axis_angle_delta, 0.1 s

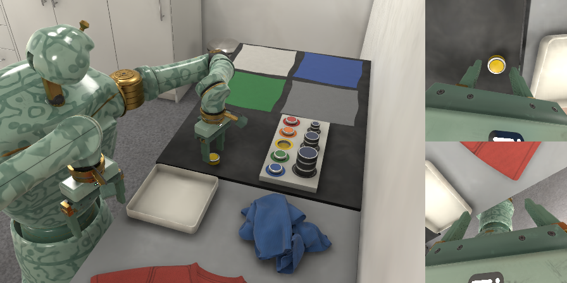R 451 -112 913, 0 0 -100, 0 -100 0, 110. L 450 295 820, 0 0 -100, 0 -100 0, 58. Base. Camera 994 -426 1553, -48 63 -61, 80 60 0

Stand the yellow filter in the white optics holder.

right position: 0.0 0.0 0.0; rotation: -0.23 -0.97 0.07 0.1
left position: 0.0 0.0 -1.3; rotation: -0.34 0.94 -0.08 0.3
base: 0.0 0.0 0.0
